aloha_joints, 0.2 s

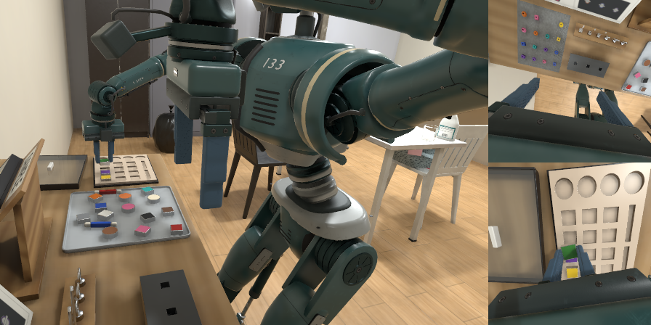R joints 101 73 -121 101 -98 71 -69, 420 -433 56, 2 -12 -99, -99 -17 0, 27. L joints -20 112 42 121 118 -96 44, 333 316 309, 0 0 -100, 0 -100 0, 110. Torso joints 367. Base. Camera 428 661 455, -38 -86 -34, -92 37 9
[-0.350, 1.952, 0.737, 2.116, 2.064, -1.673, 0.775, 1.00, 1.758, 1.268, -2.117, 1.766, -1.714, 1.242, -1.210, 0.24, 0.367, 0.000, 0.000, 0.000]

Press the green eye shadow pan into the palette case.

[-0.349, 1.953, 0.738, 2.116, 2.065, -1.674, 0.775, 1.00, 1.740, 1.273, -2.115, 1.723, -1.703, 1.242, -1.133, 0.16, 0.366, 0.000, 0.000, 0.000]
